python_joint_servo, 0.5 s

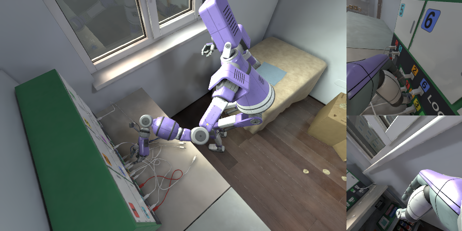R joints -9 16 62 136 111 -74 21, 278 -282 127, 22 91 -36, 97 -24 0, 13, tips 15 27 124, 15 66 125, 6 44 74, -10 41 66. L joints 61 65 -13 86 7 -101 143, 487 673 143, 53 55 -64, 73 -68 2, 12, tips 15 -28 124, 15 -66 126, 6 -43 74, -10 -40 66. Torso joints 342. Base. Camera 135 865 1006, 22 -50 -84, -95 -29 -7
right.servo_j([-0.150, 0.277, 1.077, 2.376, 1.935, -1.298, 0.364])
right.gripper.move(0.013)
right.move_thumb(0.015, 0.027, 0.124)
right.move_index(0.015, 0.066, 0.125)
right.move_middle(0.006, 0.044, 0.074)
right.move_ring(-0.010, 0.041, 0.066)
left.servo_j([1.066, 1.131, -0.235, 1.503, 0.113, -1.759, 2.501])
left.gripper.move(0.012)
left.move_thumb(0.015, -0.028, 0.124)
left.move_index(0.015, -0.066, 0.126)
left.move_middle(0.006, -0.043, 0.074)
left.move_ring(-0.010, -0.040, 0.066)
torso.move(0.342)
base.move(0.000, 0.000, 0.000)

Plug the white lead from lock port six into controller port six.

right.servo_j([-0.150, 0.274, 1.074, 2.374, 1.932, -1.299, 0.361])
right.gripper.move(0.012)
right.move_index(0.015, 0.067, 0.125)
right.move_middle(0.006, 0.043, 0.074)
left.servo_j([0.337, 1.230, 0.383, 1.855, 0.296, -1.546, 2.410])
left.move_index(0.015, -0.066, 0.125)
left.move_middle(0.006, -0.044, 0.074)
torso.move(0.344)
